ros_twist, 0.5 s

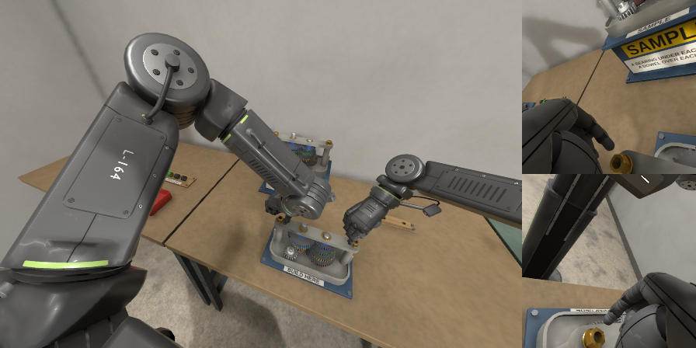R 467 -101 159, 0 0 -100, -77 64 0, 17, tips 13 19 105, 12 60 105, 6 36 62, -8 34 55, -18 33 50. L 464 107 154, 0 0 -100, -63 -77 0, 17, tips 12 -19 104, 13 -60 105, 5 -37 63, -8 -34 56, -18 -33 50. Base. Camera 134 32 576, 72 31 -62, 39 -92 0

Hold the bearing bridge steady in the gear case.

right_twist: {linear: {x: -0.001, y: -0.001, z: -0.033}, angular: {x: 0.00, y: -0.01, z: 0.00}}
right_gripper: {position: 0.017}
right_thumb: {thumb_x: 0.000, thumb_y: 0.000, thumb_z: 0.000}
right_index: {index_x: 0.000, index_y: 0.000, index_z: 0.000}
right_middle: {middle_x: 0.000, middle_y: 0.000, middle_z: 0.000}
right_ring: {ring_x: 0.000, ring_y: 0.000, ring_z: 0.000}
right_little: {little_x: 0.000, little_y: 0.000, little_z: 0.000}
left_twist: {linear: {x: -0.001, y: 0.000, z: -0.026}, angular: {x: -0.01, y: -0.01, z: 0.00}}
left_gripper: {position: 0.017}
left_thumb: {thumb_x: 0.000, thumb_y: 0.000, thumb_z: 0.000}
left_index: {index_x: 0.000, index_y: 0.000, index_z: 0.000}
left_middle: {middle_x: 0.000, middle_y: 0.000, middle_z: 0.000}
left_ring: {ring_x: 0.000, ring_y: 0.000, ring_z: 0.000}
left_little: {little_x: 0.000, little_y: 0.000, little_z: 0.000}
cmd_vel: {linear: {x: 0.000, y: 0.000}, angular: {z: 0.000}}
